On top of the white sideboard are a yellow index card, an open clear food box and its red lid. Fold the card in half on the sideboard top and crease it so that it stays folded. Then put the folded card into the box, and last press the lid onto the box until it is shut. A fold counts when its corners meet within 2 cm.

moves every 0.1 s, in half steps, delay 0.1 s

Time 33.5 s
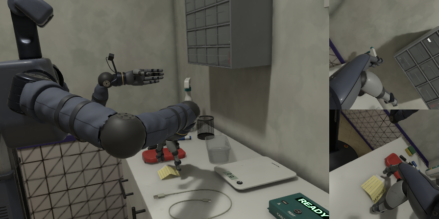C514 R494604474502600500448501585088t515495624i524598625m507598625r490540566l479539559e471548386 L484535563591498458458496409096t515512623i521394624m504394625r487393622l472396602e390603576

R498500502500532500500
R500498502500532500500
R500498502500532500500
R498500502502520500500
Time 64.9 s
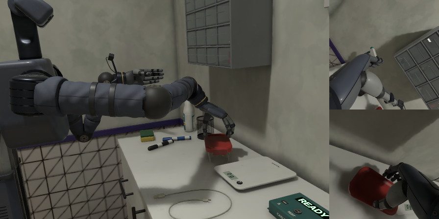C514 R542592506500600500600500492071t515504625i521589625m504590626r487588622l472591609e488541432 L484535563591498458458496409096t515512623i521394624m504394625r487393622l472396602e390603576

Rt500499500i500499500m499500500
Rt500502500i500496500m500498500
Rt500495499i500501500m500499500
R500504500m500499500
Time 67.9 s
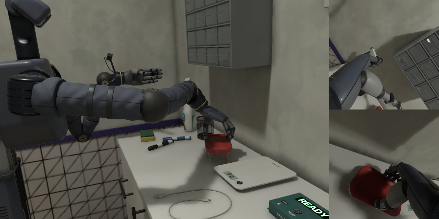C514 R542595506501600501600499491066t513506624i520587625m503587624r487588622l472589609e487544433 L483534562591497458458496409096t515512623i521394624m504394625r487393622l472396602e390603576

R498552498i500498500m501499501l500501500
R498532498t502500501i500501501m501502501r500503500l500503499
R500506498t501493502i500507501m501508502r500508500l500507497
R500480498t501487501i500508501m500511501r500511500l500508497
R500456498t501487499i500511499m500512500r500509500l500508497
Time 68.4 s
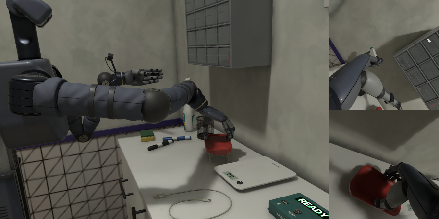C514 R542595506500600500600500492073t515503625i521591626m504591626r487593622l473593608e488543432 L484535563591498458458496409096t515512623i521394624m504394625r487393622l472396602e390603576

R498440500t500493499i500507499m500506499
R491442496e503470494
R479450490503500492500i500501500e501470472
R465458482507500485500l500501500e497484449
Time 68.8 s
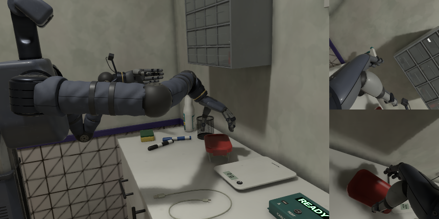C514 R541583506501600500600499491092t515493624i521600625m504600625r487600622l472599605e488537429 L484534563591498458458496409096t515512623i521394624m504394625r487393622l472396602e390603576

R445466468512500480500e493498436
R430474461514500476500e487504423
R422478460513500474500
R421478462513500472500
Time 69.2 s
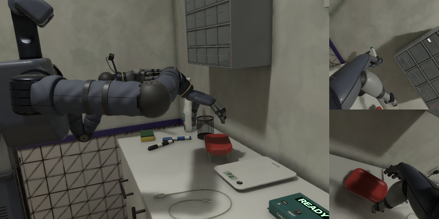C514 R529575499518598510598483490092t515493624i521600625m504600625r487600622l473599605e486537414 L484534563591498458458496409096t515512623i521394624m504394625r487393622l472396602e390603576

R423478462515500472500
R429482463512500476500
R457490478509500485500e490500474
R487498494503500496500e497496491
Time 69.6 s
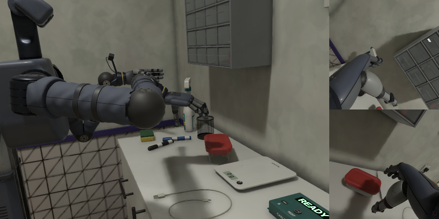C514 R514570491537591519593465488092t515493624i521600625m504600625r487600622l473599605e483539404 L484534563591498458458496409096t515512623i521394624m504394625r487393622l472396602e390603576

hold
R502502502
hold
hold
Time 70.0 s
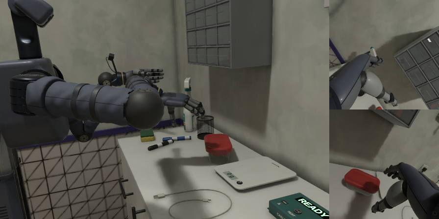C514 R513570491537591520593465488092t515493624i521600625m504600625r487600622l473599605e483539404 L484535563591498458458496409096t515512623i521394624m504394625r487393622l472396602e390603576

hold
hold
hold
hold
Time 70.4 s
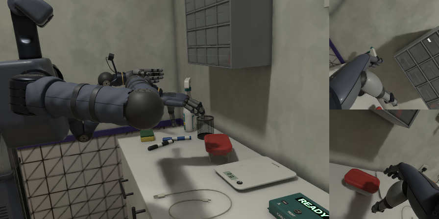C514 R513570491537591520593465488092t515493624i521600625m504600625r487600622l473599605e483539404 L484535563591498458458496409096t515512623i521394624m504394625r487393622l472396602e390603576

hold
hold
hold
hold
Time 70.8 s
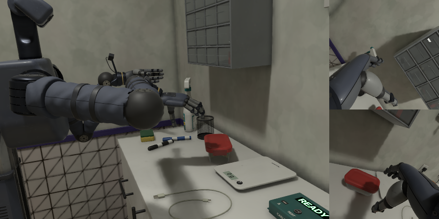C514 R513570491537591520593465488092t515493624i521600625m504600625r487600622l473599605e483539404 L484535563591498458458496409096t515512623i521394624m504394625r487393622l472396602e390603576

hold
hold
hold
hold
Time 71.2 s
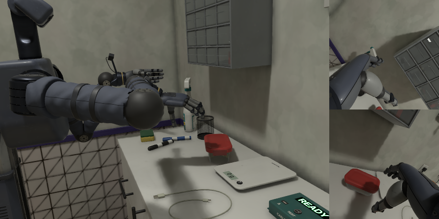C514 R513570491537591520593465488092t515493624i521600625m504600625r487600622l473599605e483539404 L484535563591498458458496409096t515512623i521394624m504394625r487393622l472396602e390603576

done
